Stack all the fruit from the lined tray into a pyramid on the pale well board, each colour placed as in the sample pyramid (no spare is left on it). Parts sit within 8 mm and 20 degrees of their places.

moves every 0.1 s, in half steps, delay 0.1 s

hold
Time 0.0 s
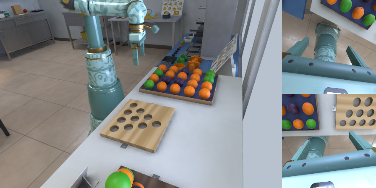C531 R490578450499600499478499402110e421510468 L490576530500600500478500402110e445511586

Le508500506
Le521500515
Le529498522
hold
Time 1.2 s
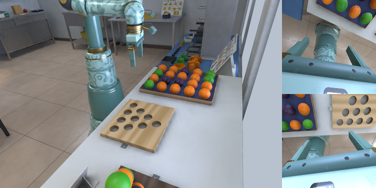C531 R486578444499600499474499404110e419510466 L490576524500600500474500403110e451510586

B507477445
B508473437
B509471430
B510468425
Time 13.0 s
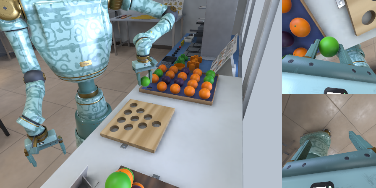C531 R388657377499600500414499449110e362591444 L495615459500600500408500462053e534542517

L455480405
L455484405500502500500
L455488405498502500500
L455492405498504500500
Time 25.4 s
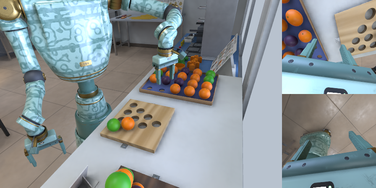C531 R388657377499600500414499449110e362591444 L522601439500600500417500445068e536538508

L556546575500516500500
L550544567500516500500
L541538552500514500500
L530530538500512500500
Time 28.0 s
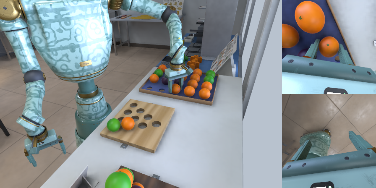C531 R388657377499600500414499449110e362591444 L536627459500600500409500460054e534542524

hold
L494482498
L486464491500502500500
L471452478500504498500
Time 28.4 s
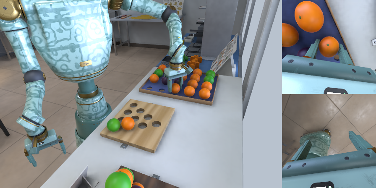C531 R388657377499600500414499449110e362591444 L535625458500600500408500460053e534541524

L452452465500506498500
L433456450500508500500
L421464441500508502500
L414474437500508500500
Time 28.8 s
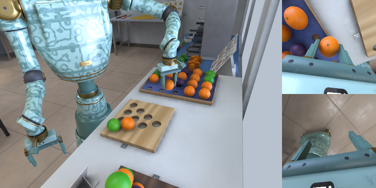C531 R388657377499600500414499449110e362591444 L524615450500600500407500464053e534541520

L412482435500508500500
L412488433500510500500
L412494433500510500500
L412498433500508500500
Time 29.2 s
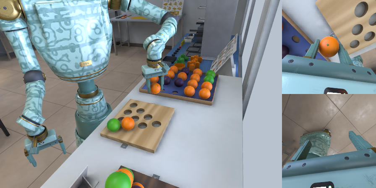C531 R388657377499600500414499449110e362591444 L506612436500600500404500470053e532546505

L412502435500508500500
L414508435500508500500
L414512433500508502500
L416520433498508502500
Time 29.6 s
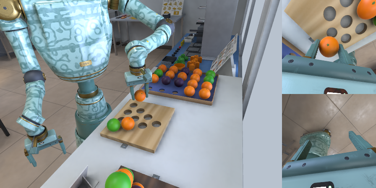C531 R388657377499600500414499449110e362591444 L487613422500600501403501476053e524551486

L420526435498508500500
L433532442498508500500
L447536453498508500500
L466536468498506500500
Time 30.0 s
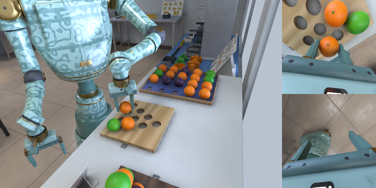C531 R388657377499600500414499449110e362591444 L472620408500600500402500482053e511556471

L481532479498504500500
L493526488
L498516494
L500508498
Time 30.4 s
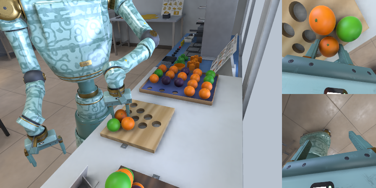C531 R388657377499600500414499449110e362591444 L468626404500600500401500484053e504559466

hold
hold
L500498502500500500515
hold
hold
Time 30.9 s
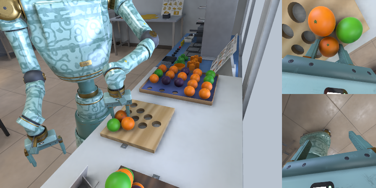C531 R388657377499600500414499449110e362591444 L468627404500600500401500484053e503560466

L500500500
L500496500
L500480504
L501460510
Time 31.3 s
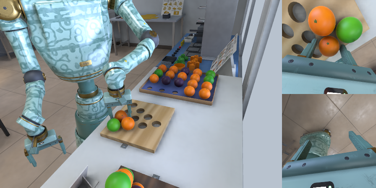C531 R388657377499600500414499449110e362591444 L468626404500600500401500484068e503560466

L507442516
L519432525498500500500
L540432536
L563442546498502500500
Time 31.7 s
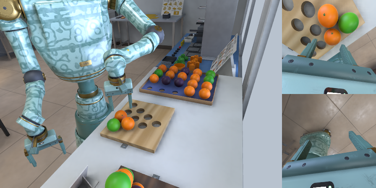C531 R388657377499600500414499449110e362591444 L471614408500600498401500484068e510555468

L581454551
L587464553500500500500e560478574
L591472551498500500500
L593480552
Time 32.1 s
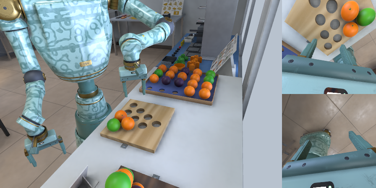C531 R388657377499600500414499449110e362591444 L487604419501600496401500485068e523549480

L593486554
L593490552498500500500
L593494550
L595498550498500498500
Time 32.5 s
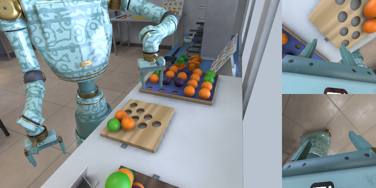C531 R388657377499600500414499449110e362591444 L507601429500600494401500485068e532544498

L595502550498500498500
L595504548498500500500
L593508548498500500500
L593514548
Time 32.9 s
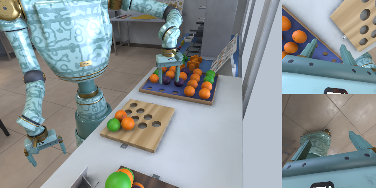C531 R388657377499600500414499449110e362591444 L527602440501600493401500485068e535539513

L591522545498502498500
L588530543496502500500
L576534535
L561538526498500498500
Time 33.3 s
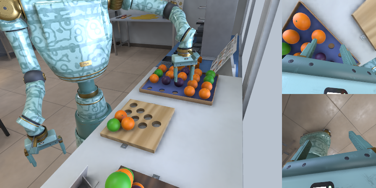C531 R388657377499600500414499449110e362591444 L546607449501600491401499486068e536536523

L537536516498500498500
L520528507
L508514502
hold
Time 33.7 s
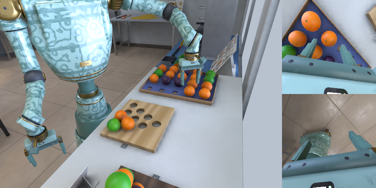C531 R388657377499600500414499449110e362591444 L554614452501599490401500486068e535538524

L498500500
hold
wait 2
L500520498
L498540496
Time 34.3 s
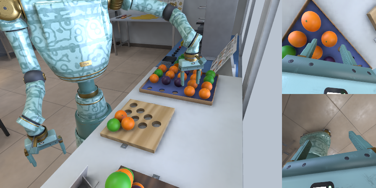C531 R388657377499600500414499449110e362591444 L554615452502599490401500486068e535538524

L498550496
L500546494
L500536496
L500522498
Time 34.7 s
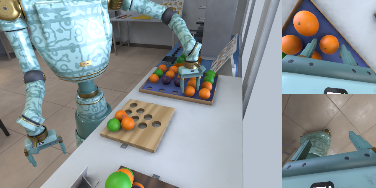C531 R388657377499600500414499449110e362591444 L554625451501600490401500486068e534543521

L500508500
hold
hold
L500500500500500500483
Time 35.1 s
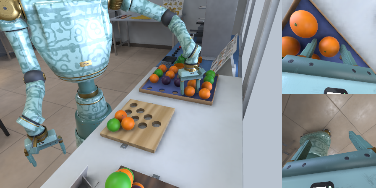C531 R388657377499600500414499449110e362591444 L554627450501599490401500486068e533544520

hold
hold
hold
hold
hold
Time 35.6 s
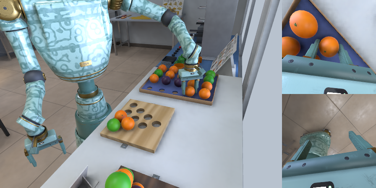C531 R388657377499600500414499449110e362591444 L554627450501599490401500486053e533545520

hold
hold
L500496502
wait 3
L494482498500504500500
L486464493500510500500
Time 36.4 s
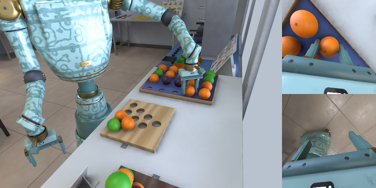C531 R388657377499600500414499449110e362591444 L554627451501599490401500486053e533544520

L471450482500518498500
L454446471502526498500
L434450458504530500500
L421458449504532500500
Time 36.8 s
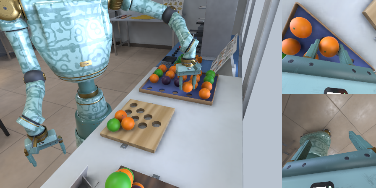C531 R388657377499600500414499449110e362591444 L548618447501600490400501499053e534541520

L413468445504532498500
L409476443504532498500
L409484443504532500500
L409490445502534500500
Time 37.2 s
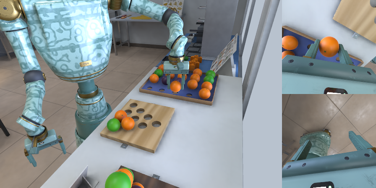C531 R388657377499600500414499449110e362591444 L528610434500600494403502525053e533544507

L409496443502534500500
L409502443502532500500
L409510443504532498500
L411518445502532498500
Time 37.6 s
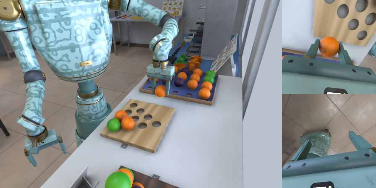C531 R388657377499600500414499449110e362591444 L511610424499600496411501545053e530548496

L411528445502532500500
L417536449502532500500
L430540456502532498500
L446542467502530498500
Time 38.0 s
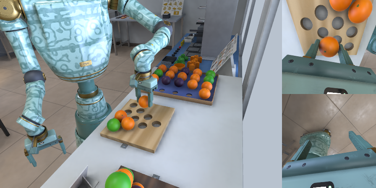C531 R388657377499600500414499449110e362591444 L493616412499600498424501565053e520554480

L463538478502522500500
L475532486500516500500
L484524491
L492516496
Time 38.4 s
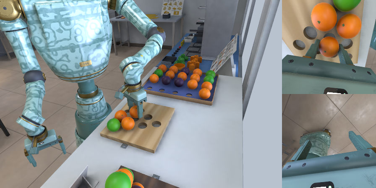C531 R388657377499600500414499449110e362591444 L484624406500600500436500577053e511558472

L496506500500500500500
hold
hold
L502500500500500500515
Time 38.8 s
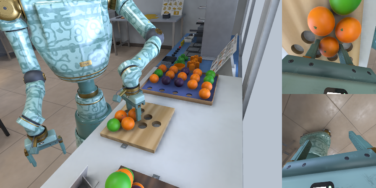C531 R388657377499600500414499449110e362591444 L483626406500600500437500578053e510559472

hold
hold
hold
L500496502
L504480504500496500500
